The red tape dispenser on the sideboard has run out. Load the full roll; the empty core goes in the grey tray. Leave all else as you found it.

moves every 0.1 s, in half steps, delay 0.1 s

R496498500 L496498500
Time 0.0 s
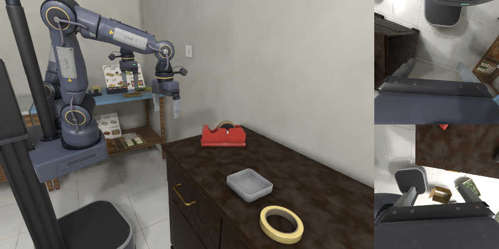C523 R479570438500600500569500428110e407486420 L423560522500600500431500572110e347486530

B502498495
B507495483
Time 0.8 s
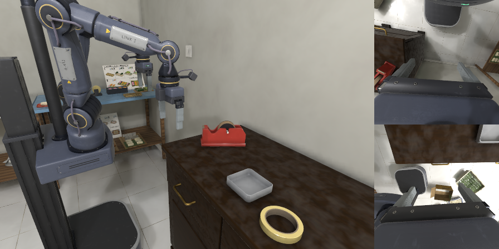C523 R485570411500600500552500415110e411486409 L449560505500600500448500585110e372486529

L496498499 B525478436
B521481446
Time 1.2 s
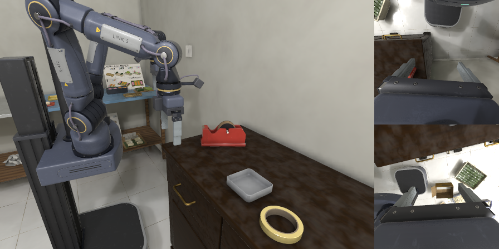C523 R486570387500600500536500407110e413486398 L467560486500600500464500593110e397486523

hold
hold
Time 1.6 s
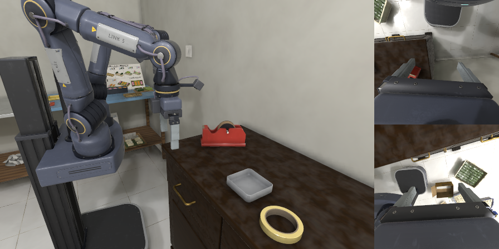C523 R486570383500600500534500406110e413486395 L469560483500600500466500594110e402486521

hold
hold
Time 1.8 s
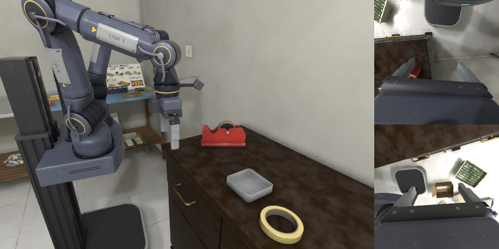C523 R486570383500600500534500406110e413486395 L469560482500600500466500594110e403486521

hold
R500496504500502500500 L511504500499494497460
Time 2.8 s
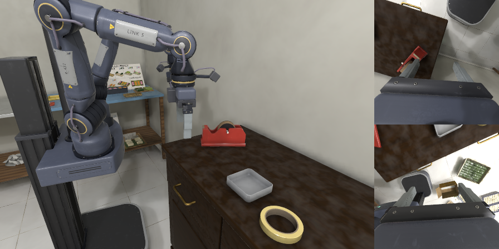C523 R498564390499600500518500402110e421487394 L494568480515599493435515574080e414491515

R539476526501518498500 L575522494490466486460
R541474526500518500500 L575522494490466486472
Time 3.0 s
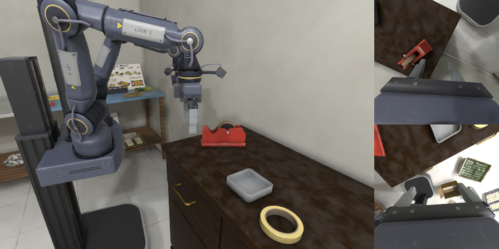C523 R502562393500600500511500401110e424488394 L502570479521597492427521565051e418494513

R541476528500518500500 L575522494490466486500
R539478528500516500500 L575520494490466486500
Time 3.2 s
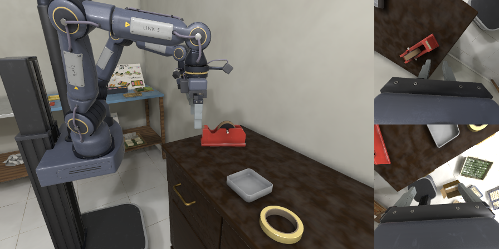C523 R508559396500600500503500400110e430489394 L513574478528596492419528552031e424498508

R535478526500516500500 L572520495490466486500
R534478524501516498500 L572520495491466484500
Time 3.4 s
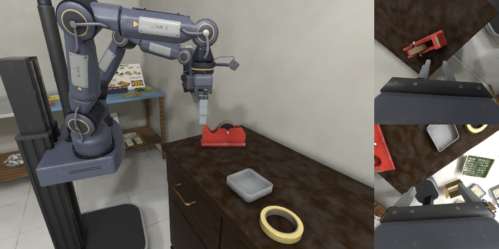C523 R512557399499600500497500400110e434490395 L521576477533594492415533540031e428502506

R531480520501514498500 L575520494491466484500
R525484518500512500500 L573520494490466486500
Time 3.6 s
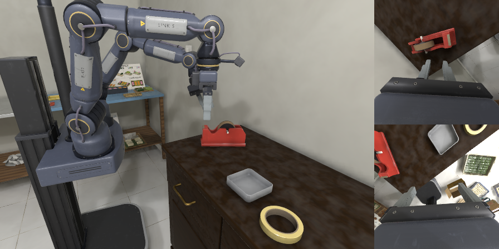C523 R516555401500600500492500400110e437491395 L529578476539592494412539528031e432506502

R520486516500510500500 L570520497490468486500
R517488513498508499500 L558516499492472488500
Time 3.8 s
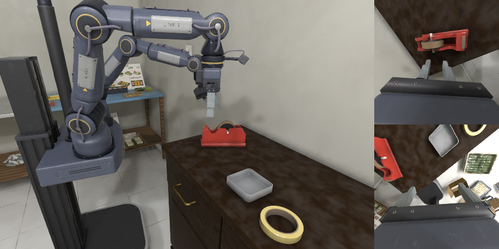C523 R518553402500600500488500401110e440492396 L537581476544590496412544516031e437512499

R512490509 L548512499493478491500
R506492507500504500500 L532508499497484492500
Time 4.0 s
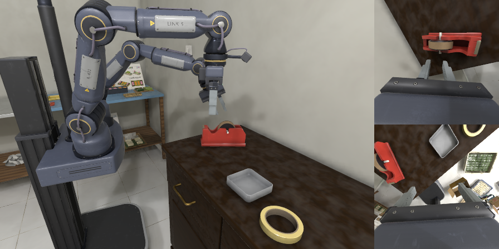C523 R520553403500600499486499401110e442492397 L542582475547588497412547507031e440516497

R502494505 L519504501498490495500
hold
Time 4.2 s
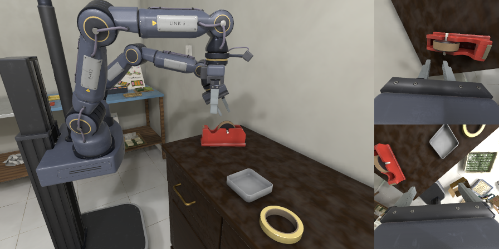C523 R521552404500600500484500401110e442493397 L545583475549587499413549503031e441519495

L499500502
hold
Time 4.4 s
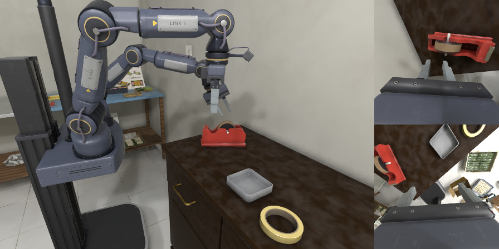C523 R521552404500600500484500401110e443493397 L545583475549587498413549502031e441519496

hold
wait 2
L495496502
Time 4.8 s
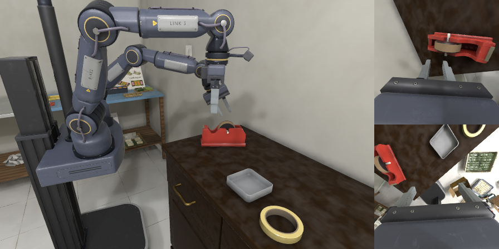C523 R521552404500600500484500401110e443493397 L545583475549587498413549503031e441519495

R495496502
hold
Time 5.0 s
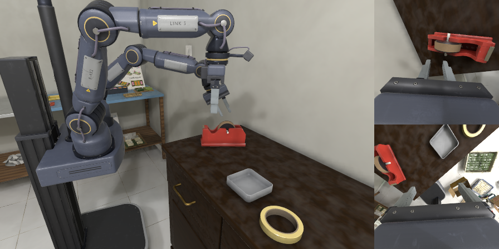C523 R521552404500600500484500401110e442493397 L545583475549587498413549503031e441518496

hold
hold
L497518501
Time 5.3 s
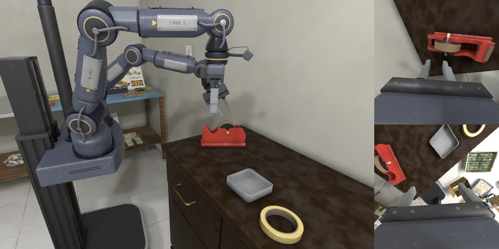C523 R521552404500600500484500401110e442493397 L545583475549587498413549503031e441518496

L498540499500498500500
L500554500
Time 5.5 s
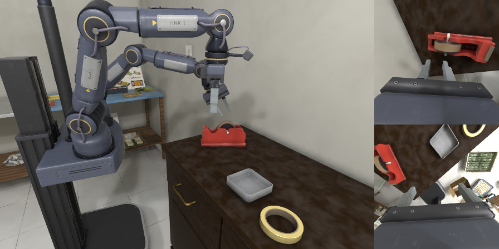C523 R521552404500600500484500401110e442493397 L545586475549587499413549503031e442520495

L503556499501498498500
L504554501
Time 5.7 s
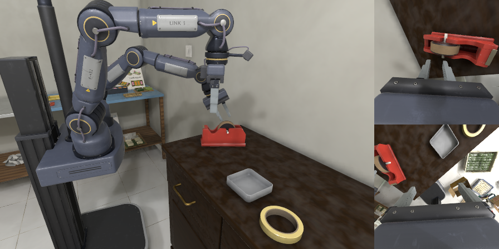C523 R521552404500600500484500401110e442493397 L545592475549587499413549502031e443522494

L504548501
L504534501
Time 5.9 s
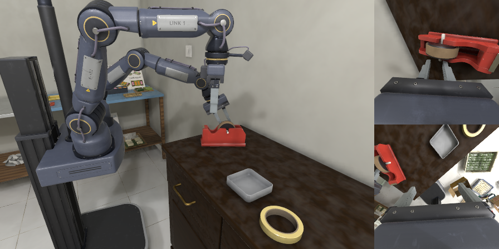C523 R521552404500600500484500401110e442493397 L546598475549587500413549502031e444525493

L502524501
L500512500
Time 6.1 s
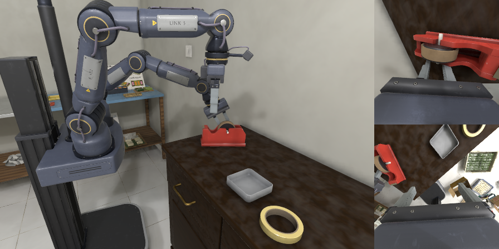C523 R521552404500600500484500401110e442493397 L547601475549587500413549502031e445526493

hold
hold
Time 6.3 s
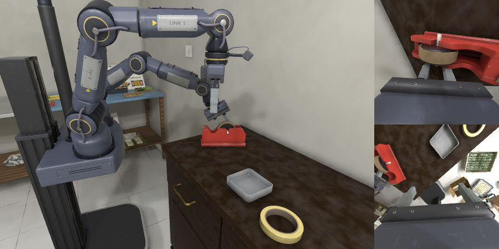C523 R521552404500600500484500401110e442493397 L547602475549587500413549502031e445527493

L497498501500500500470
hold
hold
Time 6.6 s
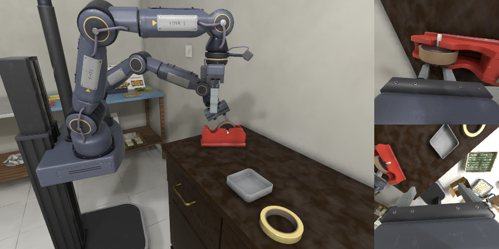C523 R521552404500600500484500401110e442493397 L547602475549587500413549502031e445527493

hold
hold
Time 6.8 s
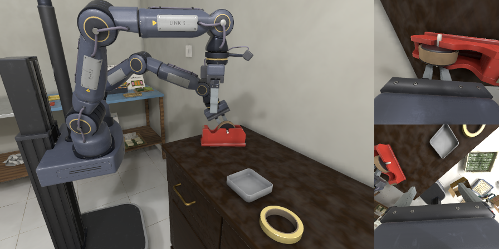C523 R521552404500600500484500401110e442493397 L547602475549587500413549502008e445527493

hold
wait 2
L497478503
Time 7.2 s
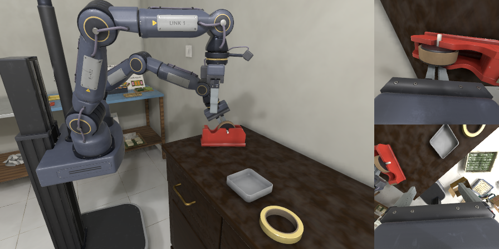C523 R521552404500600500484500401110e442493397 L547602475549587500413549502007e445527493

L497458503
L497438501
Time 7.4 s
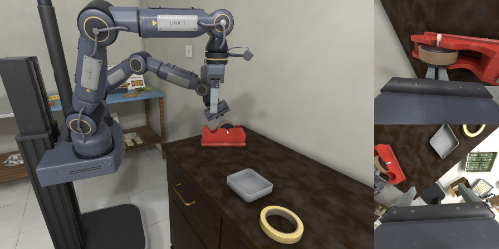C523 R521552404500600500484500401110e442493397 L547600475549587500413549502007e444525494

L496434499
L495432496496500500500
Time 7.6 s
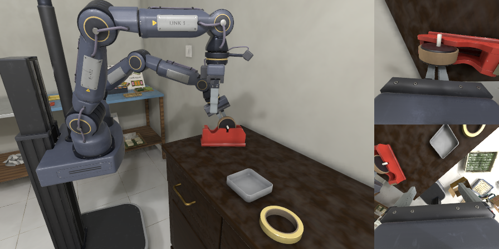C523 R521552404500600500484500401110e442493397 L547595475549587500413549502007e444524494

L493442491491500501500
L491458477480500501500
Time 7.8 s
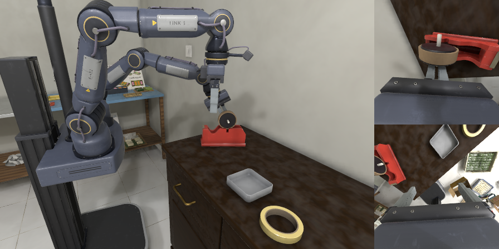C523 R521552404500600500484500401110e442493397 L547587474549587498413549501007e442521495

L487478461470502501500
L485490454463502501500
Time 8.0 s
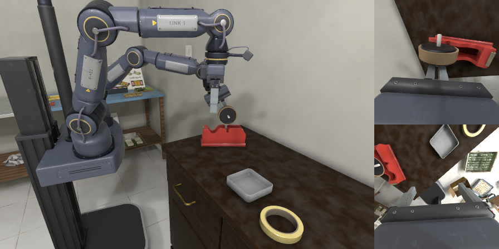C523 R521552404500600500484500401110e442493397 L546584472549587493413549498007e442520496

L484492451461500500500
L482492451461500500500
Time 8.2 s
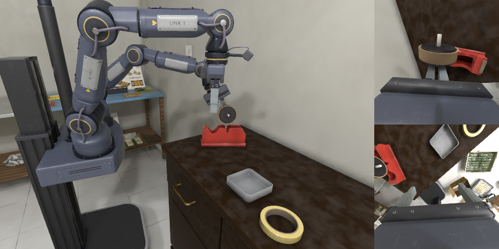C523 R521552404500600500484500401110e442493397 L545583466548585479412547491007e442518501

L482492451461502502500
R499498504 L482490451461502502500
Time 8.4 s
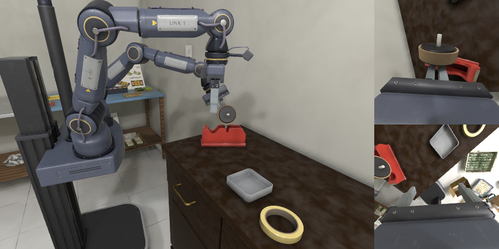C523 R521552404500600500484500401110e442493397 L543582462548583470412546486007e441517502

R500498506 L484490453461502500500
R499498508 L484488453461502500500
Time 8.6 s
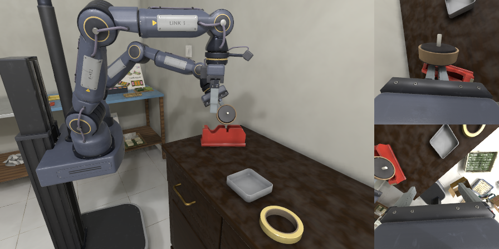C523 R521552404500600500484500401110e443493397 L541581455547576456412542479007e442516508

R500498511 L484488453459502501500
R501498513 L482488451459500501500
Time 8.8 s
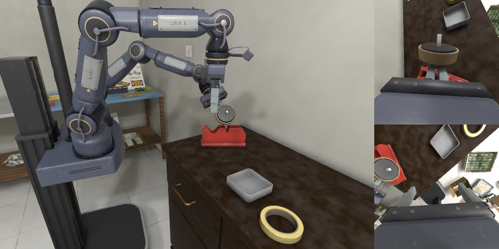C523 R521552405500600500484500401110e443493397 L540580450546570445411538473007e443517512

R503498514 L482490452461500502500
R504498517501500498500 L484488453461502500500
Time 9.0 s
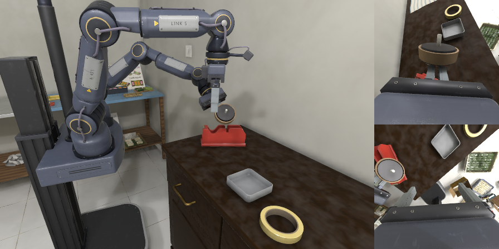C523 R521552406500600500485500401110e443493397 L539579446546563437411534469007e444518515

R506500519 L483488455461502500500
R507500522 L483488455461502500500
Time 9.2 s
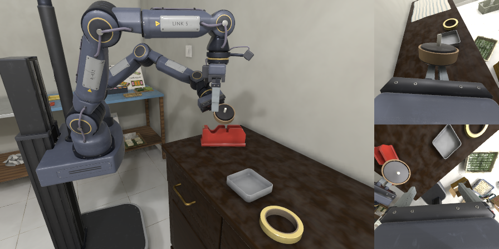C523 R522552408500600500484500401110e444493398 L537578440545551427411528464007e447523522

R506498524 L483486455461502500500
R507498526 L485486456461502502500
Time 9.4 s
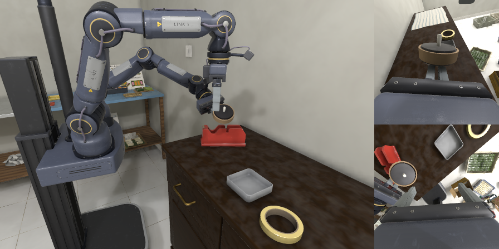C523 R524552410500600500485500401110e446494399 L535577435545541420410522461007e450529526

R509498527 L482486457461502502500
R510500530 L482486457461502500500
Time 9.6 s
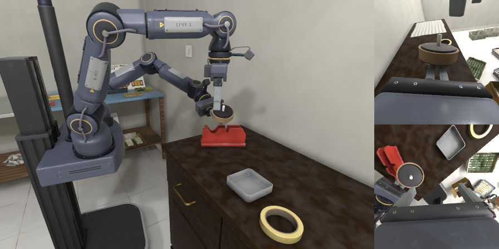C523 R525552413500600500484500401110e447494400 L534576430544530415410515459007e452537530

R510500530 L483486459461500500500
R510498530 L486488465466500500500
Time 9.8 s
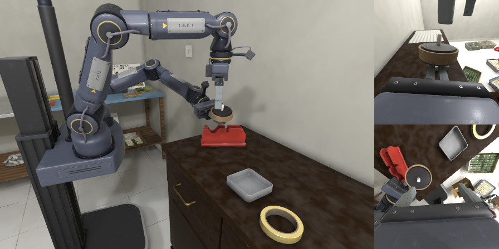C523 R526552416500600500484500401110e449495401 L532574425543518412410509458007e455548533

R508500529 L488488474472500500500
R508500524 L491490484481500499500
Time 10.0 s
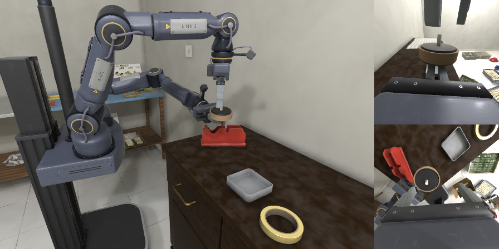C523 R528552419500600500485500401110e451496402 L531573421543507410410504457007e456557534

R506498519 L493494489487502499500
R501498513
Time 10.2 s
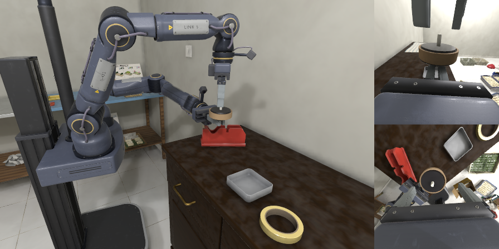C523 R529553421500600500484500401110e452496403 L531573420543502410410501457007e457561534

L494498498
hold
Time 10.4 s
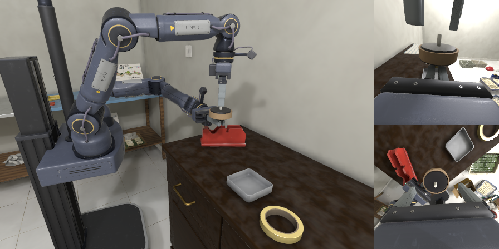C523 R529553422500600500485500401110e452496403 L531573419543500410410500457007e457561533

hold
R497514501500500500488
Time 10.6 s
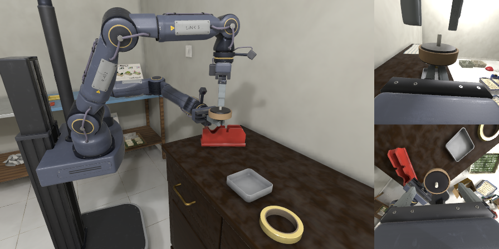C523 R529553422500600500485500401110e452496403 L530573419543500410410500457007e457561533

R497532501
R496548499498500499500
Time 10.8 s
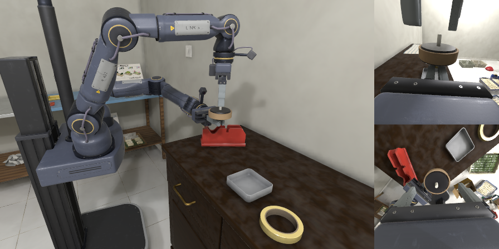C523 R529554422500600500485500401110e452496403 L530573419543500410410500457007e457561533

R496550500
R496538500
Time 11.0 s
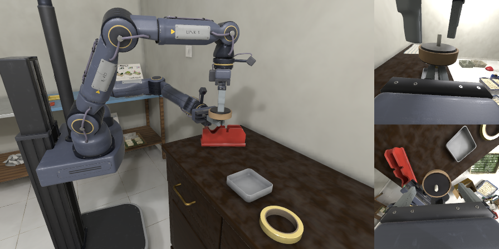C523 R529559422500600500485500401110e452496403 L530573419543501410410500457007e457561533

R497524501
R497510501
